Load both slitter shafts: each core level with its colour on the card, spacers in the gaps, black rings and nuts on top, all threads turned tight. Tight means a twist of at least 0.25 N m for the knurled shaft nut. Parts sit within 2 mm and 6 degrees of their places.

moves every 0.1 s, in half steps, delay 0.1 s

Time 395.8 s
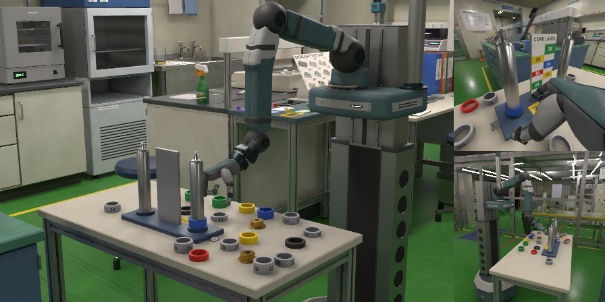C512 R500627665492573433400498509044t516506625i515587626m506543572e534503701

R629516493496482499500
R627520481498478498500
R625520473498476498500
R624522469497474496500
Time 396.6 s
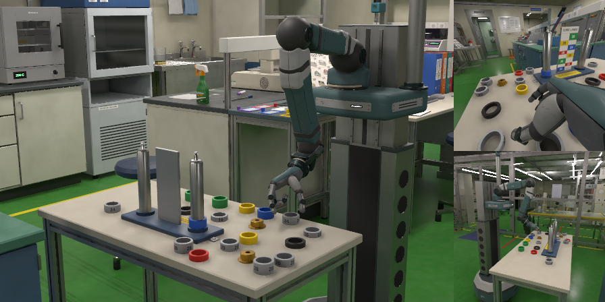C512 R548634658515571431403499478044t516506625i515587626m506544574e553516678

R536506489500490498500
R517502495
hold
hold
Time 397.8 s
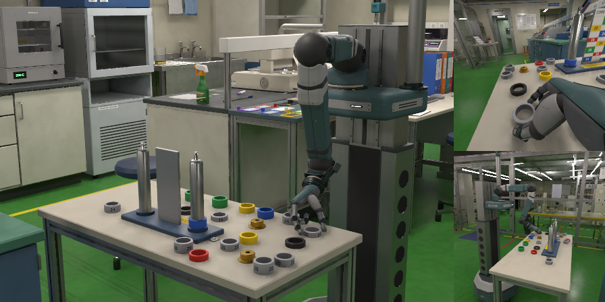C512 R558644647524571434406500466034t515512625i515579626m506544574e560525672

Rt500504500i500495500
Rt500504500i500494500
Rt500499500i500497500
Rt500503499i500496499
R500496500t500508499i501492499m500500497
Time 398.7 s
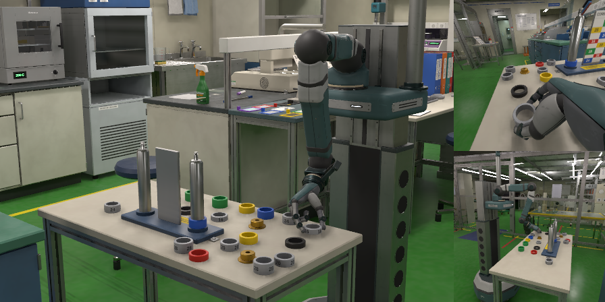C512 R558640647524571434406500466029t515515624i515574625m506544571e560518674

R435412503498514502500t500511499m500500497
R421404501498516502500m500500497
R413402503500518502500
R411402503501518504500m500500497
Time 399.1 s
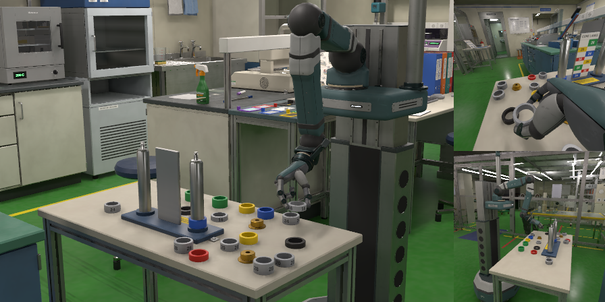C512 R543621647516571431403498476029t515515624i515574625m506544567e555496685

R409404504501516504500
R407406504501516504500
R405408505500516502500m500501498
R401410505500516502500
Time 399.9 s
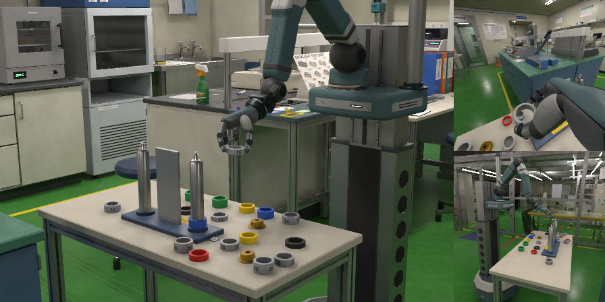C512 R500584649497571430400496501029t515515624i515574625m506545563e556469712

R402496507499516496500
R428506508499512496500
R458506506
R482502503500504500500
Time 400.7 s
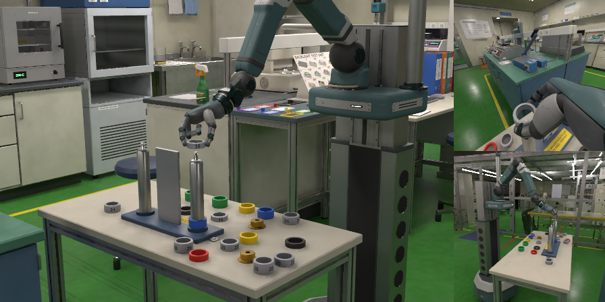C512 R480583650492571430401500512029t515515624i515574625m506545563e550473713

R500514500
R500530498500500500500
R497548496
R500560498
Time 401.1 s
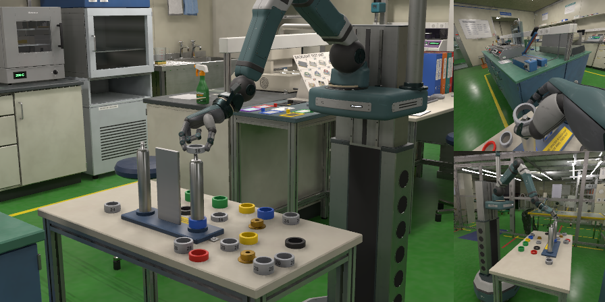C512 R480590650492571430401500512029t515515624i515574625m506545563e547477710

R500576500
R500588500
R500600500
R500602500
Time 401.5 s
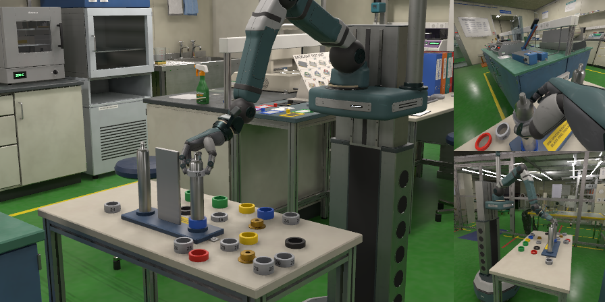C512 R480607649492571430401500512029t515515624i515574625m506545563e539490704

R500602502
R498596502
R498578502t502511499
R500556502
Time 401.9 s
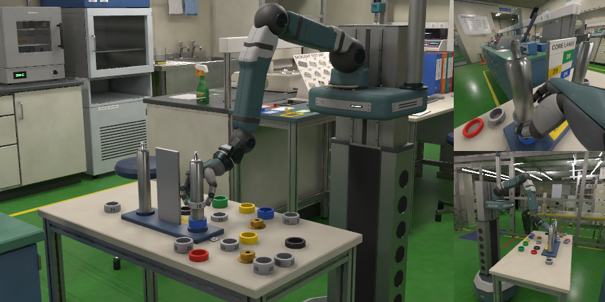C512 R480628649492571430401500512029t515515624i515574625m506545563e533508700

R500532502
R498516502
R498506502
hold
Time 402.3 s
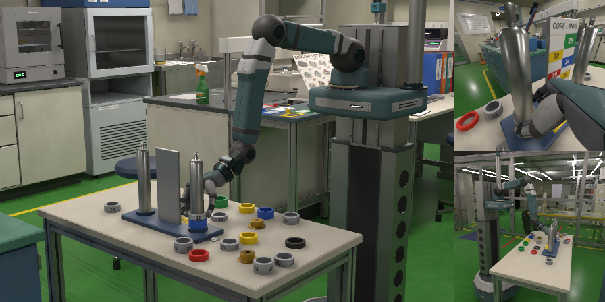C512 R480632650492571430401500512029t516515625i515574625m506545563e532512699

R500500500
hold
Rt500508499i501493499
R500502500t500503500i500497500
R500502502t500499500i500501500
R506496509t500497500i500503500
R512486520500502500500t500495500i500505500
R525474542498504500500t499491500i500512500m500499505
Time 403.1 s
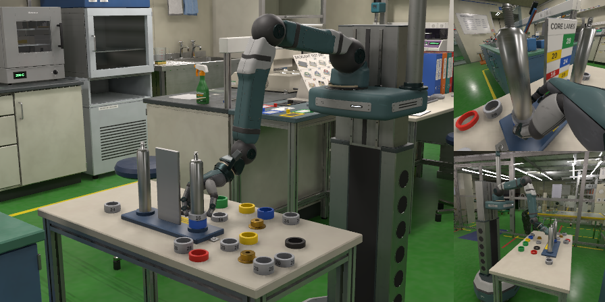C512 R481631652491571430401500512034t517512625i515578625m506545563e532511700

R539466566498506502500t499494500i500511500m500499506
R549470592498510502500i500506500m500500506
R551478614499514504500m500500506
R543494626500518502500m500500505
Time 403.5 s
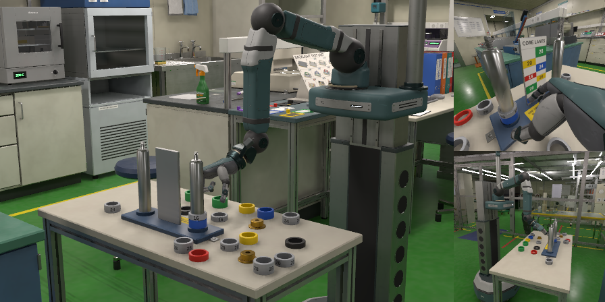C512 R490625671485570430402498520044t516507625i515587625m506544570e531503706

R534510630500522500500
R528522631500526500500m500500502
R524526630500528498500
R521526628502530498500
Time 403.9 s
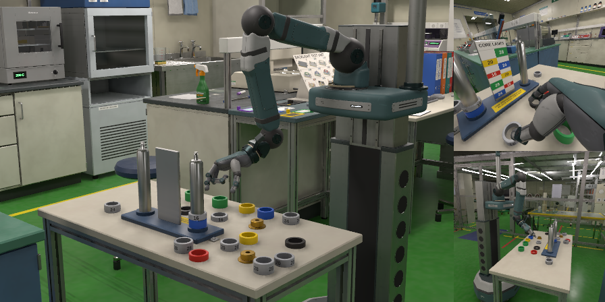C512 R497628699473570434407499537044t516506625i515587625m506544574e523508719

R520524620502530498500
R515520597500524498500
R510516571500520498500
R506510542
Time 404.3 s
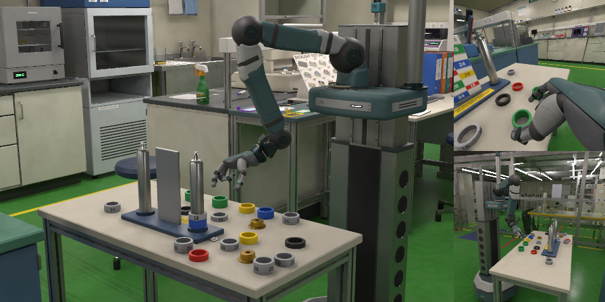C512 R500632720462570440415500553044t516506625i515587625m506544574e517514732

R502504518502504500500
hold
R498500502
hold
hold
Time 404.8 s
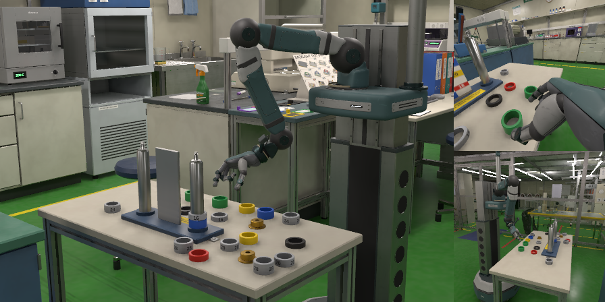C512 R500633722461571441416500555044t516506625i515587625m506544574e516515734

R491518484500496500500t500504500i500495500
R482538469500492500500
R479542465500492500500i500495500
R482534471500494500500t500503500i500495500
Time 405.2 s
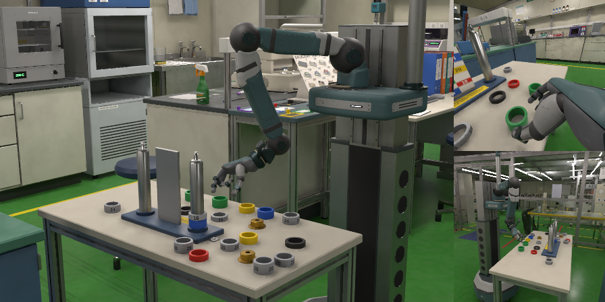C512 R497639717464571440414500551039t516510625i515582625m506544574e516520730

R490520482t500503500i500495500
R496510491500498500500t500503500i500495500
Rt500503500i500495500
Rt500504500i500495500
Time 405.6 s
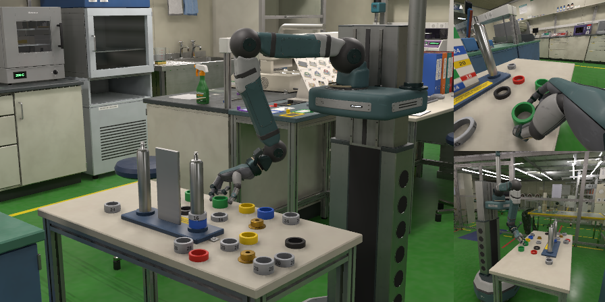C512 R496642714465571439413500549032t516513625i515576626m506544574e516523729

Rt500504500i500495500
Rt500501500i500498500
Rt500505499i501494499m500500499
R498498500t500509499i501491498m500500497
R500488500t500510499i501491498
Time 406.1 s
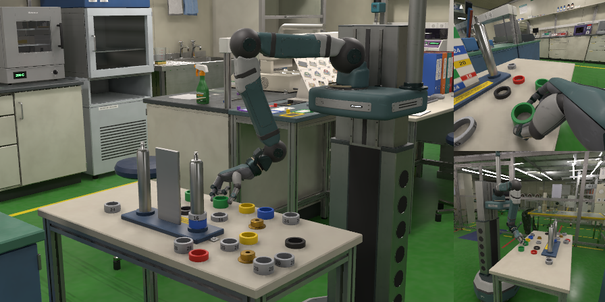C512 R495642714465571439413500550030t515514624i515573625m506544572e516522729

R500474498t501511499i501490499m500500497
R497454486498498500500i501490499m500500497
R492434471498494500500t501511499m500500497
R486418452498490500500m500500497
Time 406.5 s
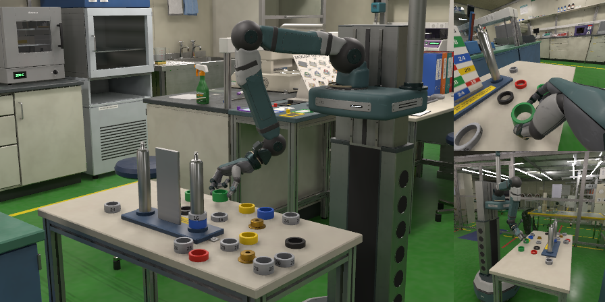C512 R495633711466570437412500548029t515514624i515573626m506544569e519512727

R483406436496488501500
R483402426496486501500m500500497
R483402424496486501500
R483404424496486501500m500500497
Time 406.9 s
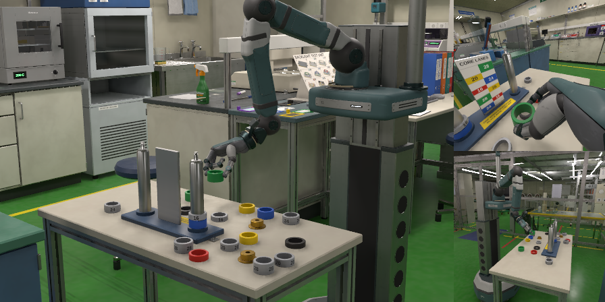C512 R491612697472569433408501539029t515514625i515573626m506544565e530490722

R481406422496486501500
R480406420496486501500
R480408418498486500500m500501499
R479414412498486500500
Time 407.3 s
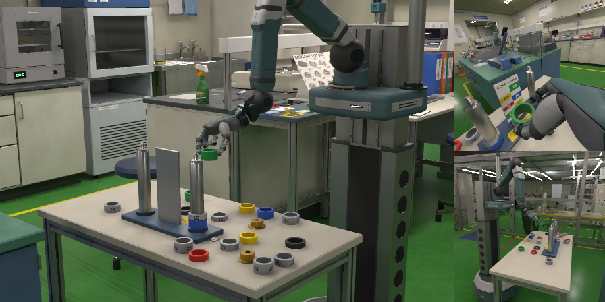C512 R487592680479567429405501530030t515514625i515573626m506544564e545473720

R477422407500484500500
R476446399504482499500
R478472398506482499500
R481492416506484501500
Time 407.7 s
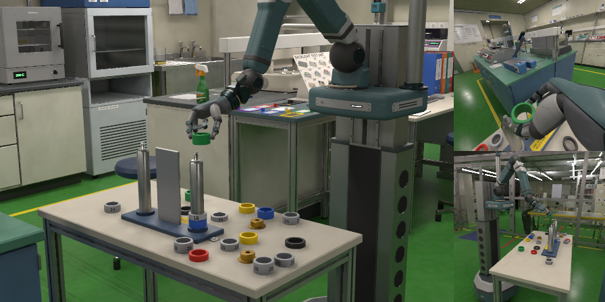C512 R482580659488569429402501518030t515514625i515573626m506545563e552469717

R486502440504488501500
R493506467
R497502486500498500500
hold
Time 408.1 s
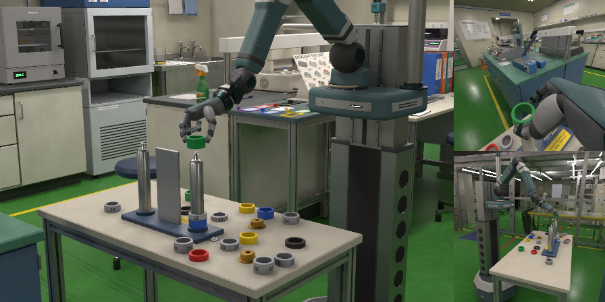C512 R480580650491571430401500512030t515514625i515573626m506545563e551471714

hold
hold
R498514500
R498528502
R498544502
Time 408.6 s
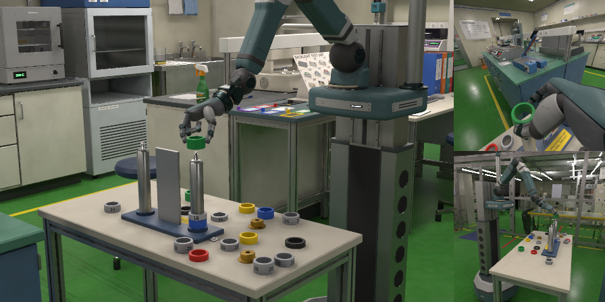C512 R480582650491571430401500512030t515514625i515573626m506545563e550473713

R498556500
R498568500
R500580502
R500590502
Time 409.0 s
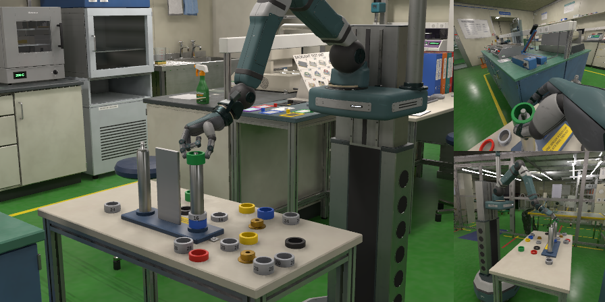C512 R480595650491571430401500513030t515514625i515573626m506545563e543483708

R500596500
R498596500
R500590502
R500570502
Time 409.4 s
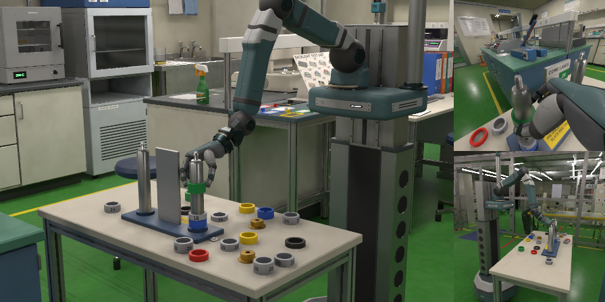C512 R480616650491571430401500513030t515514625i515573626m506545563e535500702

R500548502
R498530502
R498516502
hold
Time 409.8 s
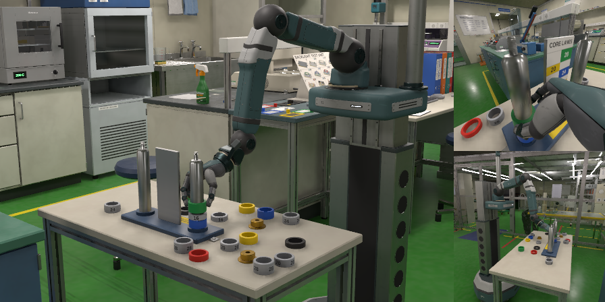C512 R480626650491571430401500513030t515514625i515573626m506545563e533507701

hold
R500502500t501508499i500493498
R500502502t500503500i500497500
R505498507t500499500i500501500
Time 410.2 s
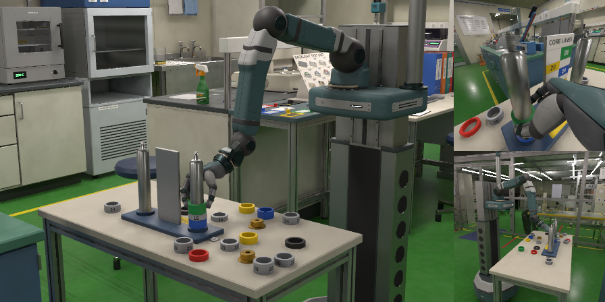C512 R480626650491571430401500513030t516514625i515574625m506545563e533507701

R512488518500502500500t499497500i500503500
R523474534t499495500i500505500
R534462546498504502500t499491500i500514500m500499505
R551458541496502503500t500495500i500511500m500498507
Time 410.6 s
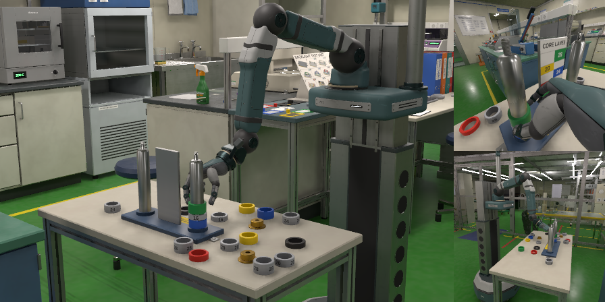C512 R483622656490571430401500514036t515511625i515578626m506545563e534501703

R564462522495498503500i500506500m500498508
R573482486493490504500m500500506
R576506450494484501500m500501504
R575524424496480499500
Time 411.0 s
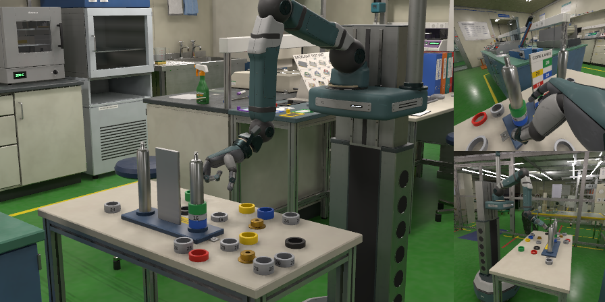C512 R497616657491567427401498510044t516507625i515587626m506543572e539497700

R574532410496478499500
R573536404496476499500m500500501
R568538401498476498500
R566538399500478498500
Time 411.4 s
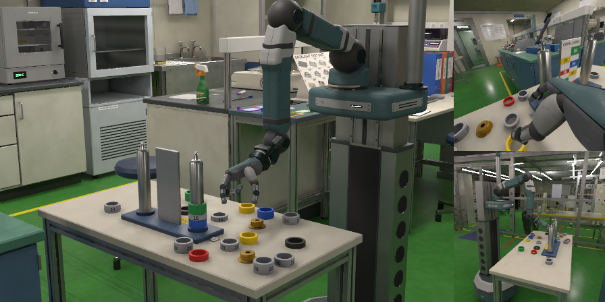C512 R513623638504565424400499494044t516507625i515587626m506544574e546505687

R564538400500478498500
R561536404498480498500
R554532412498482498500
R543526428500486498500
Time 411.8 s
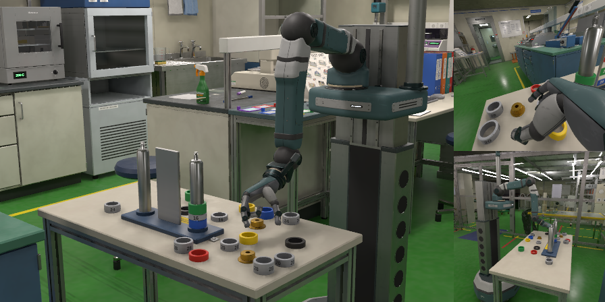C512 R526631617516565425402499479044t516507625i515587626m506544574e555514677

R531518449500490498500
R517508472
R506504489
R502502498
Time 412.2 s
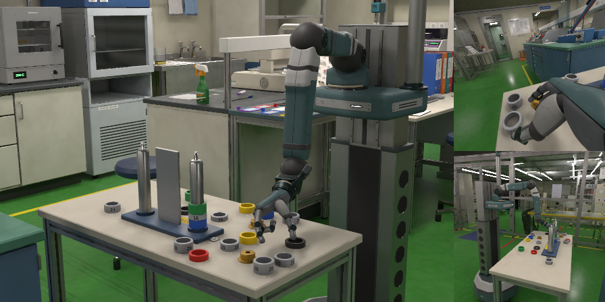C512 R532635608521564426404500473044t516507625i515587626m506544574e558518675

hold
hold
hold
R505518483500498500500t500504500i500497500
R509536466500494500500
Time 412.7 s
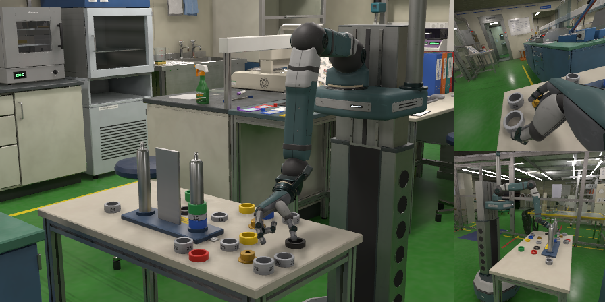C512 R532635607521564426404500473044t516507625i515587626m506544574e558520674

R513542461
R510534467500496500500t500503500i500497500
R506520480t500503500
R502508491t500503500i500497500
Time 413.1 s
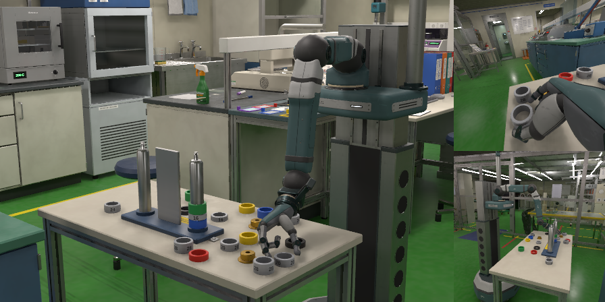C512 R534643600524564427405501469038t516511625i515583626m506544574e560528672

R502504498500500500500t500503500i500496500
Rt500503500
Rt500504500i500495500
Rt500504500i500495500
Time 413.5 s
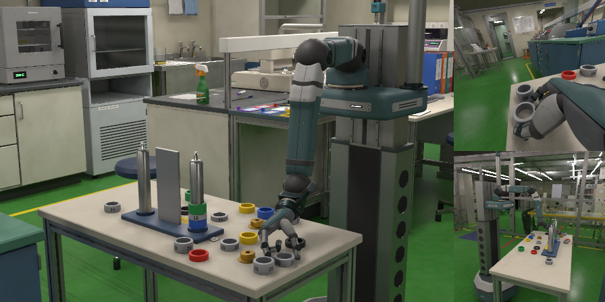C512 R535644599524564427405501469031t515515625i515578626m506544574e561529672

Rt500504500i500497500
R500496500t500503499i500496499
R500486500t500507499i500492499m500500497
R498472502500500502500t500509499i501489498
R487450515500502502500m500500497
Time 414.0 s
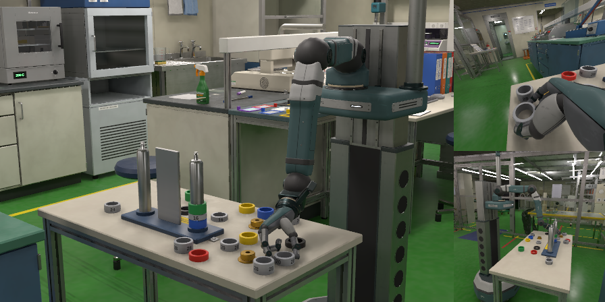C512 R535642599524564427405500469030t515516624i515577626m506544573e561526672

R471428526500506502500t501511499i502489499m500500497
R455414541500508502500i501490499m500500497
R445406552503512504500m500500497
R438402557503512504500
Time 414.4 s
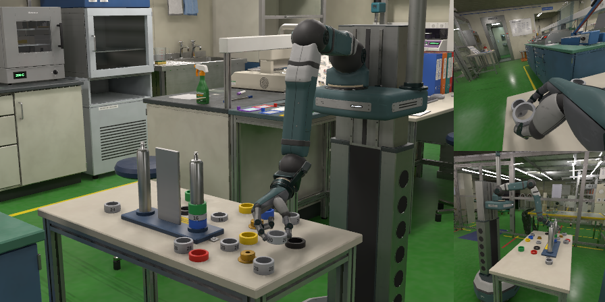C512 R527626606519565427403499474029t515516624i515576626m506544569e557508678

R438402559503512504500m500500497
R436404560503514504500
R434404560501514504500
R433406562500516502500m500500497
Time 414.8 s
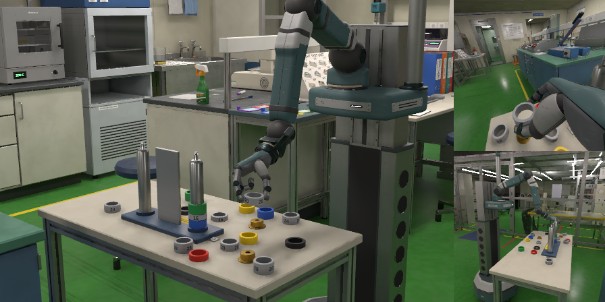C512 R512603620509567426401496485029t515516625i515576626m506544566e554489691

R431410565502516502500
R428418569502518500500
R423428574500520500500m500501499
R418452579497524496500
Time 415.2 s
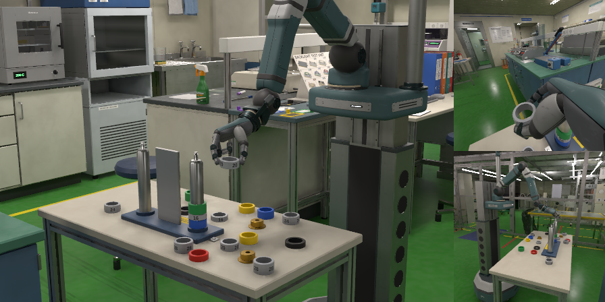C512 R498586633500567426400496496029t515516625i515576626m507544563e554475705

R418476579495526495500
R431494565495522495500
R450504549495516497500
R471506528498510498500
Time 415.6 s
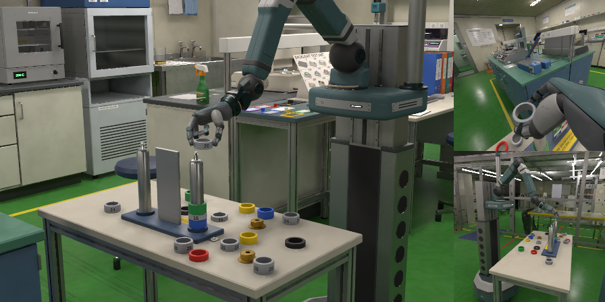C512 R483582648490565425401499513030t515516625i515576626m506545563e550473712

R486504513
R495500505500502500500
hold
hold
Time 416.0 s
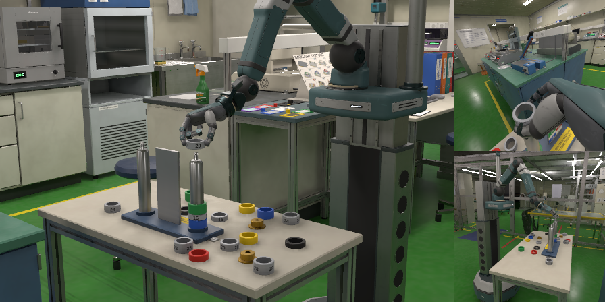C512 R480582650488564424401500516030t515516625i515576626m506545563e549474712

hold
R502514500
R502532498
R502548498
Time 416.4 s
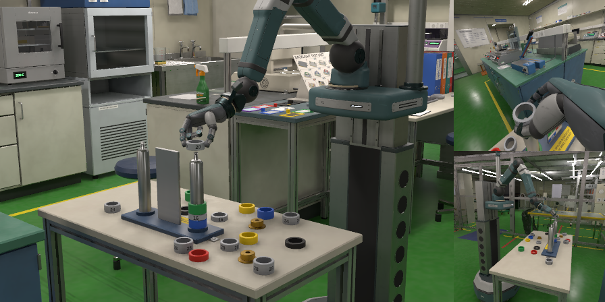C512 R480587650488564424401500516030t515516625i515576626m506545563e548476711

R502560498500500500500
R502576500
R500588500
R500596502
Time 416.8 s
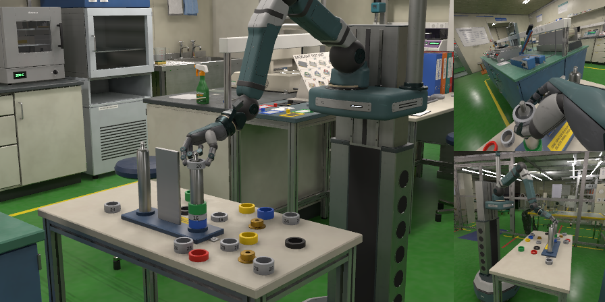C512 R480601650488564424401500516030t515516625i515576626m506545563e541488706

R500596502
R500578502
R498558502
R498534502
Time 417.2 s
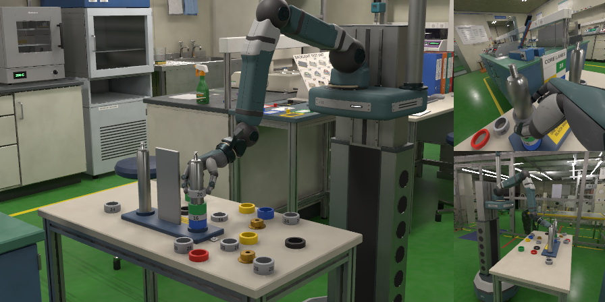C512 R480618650488564424401500516030t515516625i515576626m506545563e534502701

R500518502
R500506500
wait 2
R500502500t500506499i501495499
R500502502t499500500i500499500
R502496510t500498500i500502500
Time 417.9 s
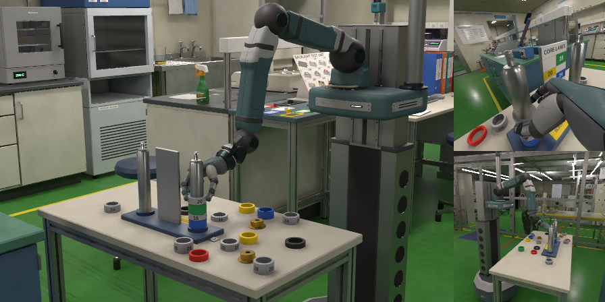C512 R480621650488564424401500516030t516516624i515576626m506545563e534504701

R508488521500502500500t500496500i500504500
R522478538500502502500t500490500i500511500m500499503
R539470551505500503500t500492500i500509500m500499506
R566472536509492506500
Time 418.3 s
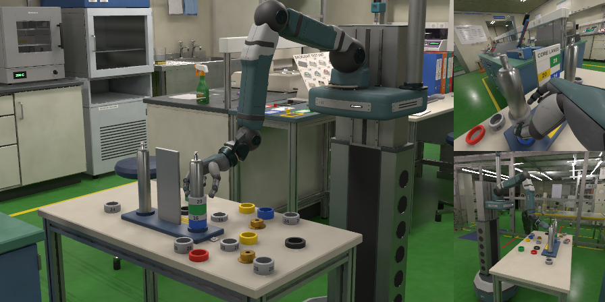C512 R484618656486565425402499517040t516509625i515584626m506544564e535499704

R585480506514480507500t500499500m500500506
R580498460520470510500m500500506
R560516421527462511500
R527532391528462509500
